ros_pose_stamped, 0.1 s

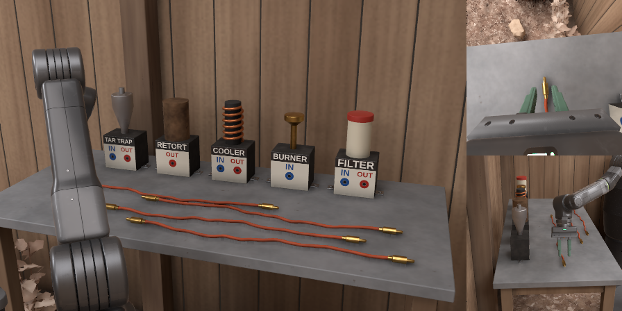R 350 659 52, -18 35 -92, 89 45 0, 30. Base. Camera -312 -729 589, 66 68 -33, 71 -70 -1
pose: {position: {x: 0.3503, y: 0.6590, z: 0.0524}, orientation: {x: -0.512, y: -0.835, z: -0.104, w: 0.171}}
gripper: {position: 0.0300}
base: {forward: 0.0000, left: 0.0000, turn_left: 0.000}

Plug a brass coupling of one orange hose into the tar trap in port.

pose: {position: {x: 0.3507, y: 0.6599, z: 0.0381}, orientation: {x: -0.512, y: -0.835, z: -0.103, w: 0.171}}
base: {forward: 0.0001, left: -0.0002, turn_left: 0.000}
